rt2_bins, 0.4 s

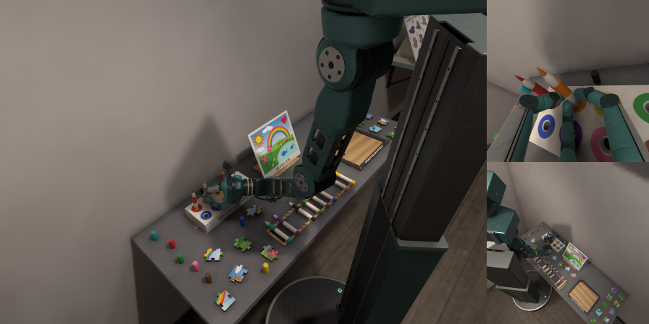R 469 -186 69, 87 -11 -48, -47 -42 -77, 12, tips 0 -13 152, 17 10 153, -9 5 152. Base. Camera 204 564 873, 12 -76 -64, -99 -11 -7

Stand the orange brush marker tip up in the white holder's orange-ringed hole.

0 128 128 132 128 128 128 223 128 124 129 135 131 129 124 130 128 128 128 128
